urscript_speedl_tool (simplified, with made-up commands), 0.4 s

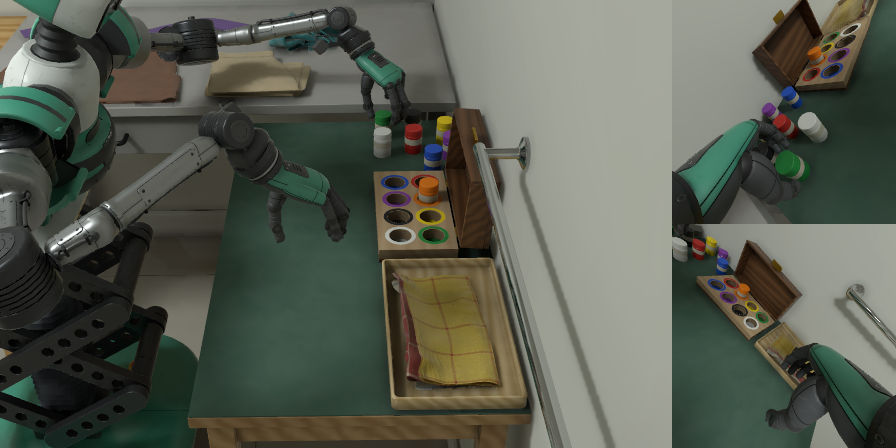R -60 736 1028, 0 100 0, 97 0 26, 63, tips 15 8 124, 21 86 125, 4 86 125, -13 87 122, -27 89 109. L 86 847 1600, 6 100 -6, -78 9 61, 49, tips 15 -15 125, 24 -79 126, 6 -78 126, -10 -40 66, -21 -39 59. Base. Camera 898, -1 58 82, 100 2 0

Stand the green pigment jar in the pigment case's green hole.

right: speedl(in_tool([0.000, 0.000, 0.000, 0.00, 0.00, 0.00]), a=5)
right: rq_move(88)
right: set_thumb([0.000, 0.000, 0.000])
right: set_index([0.000, 0.000, 0.000])
right: set_middle([0.000, 0.000, 0.000])
right: set_ring([0.000, 0.000, 0.000])
right: set_little([0.000, 0.000, 0.000])
left: speedl(in_tool([0.000, 0.000, 0.000, 0.00, 0.00, 0.00]), a=5)
left: rq_move(168)
left: set_thumb([0.000, -0.014, 0.000])
left: set_index([0.000, 0.015, 0.000])
left: set_middle([0.000, 0.018, 0.000])
left: set_ring([0.000, 0.000, 0.000])
left: set_little([0.000, 0.000, 0.000])
set_base([0.000, 0.000, 0.000])
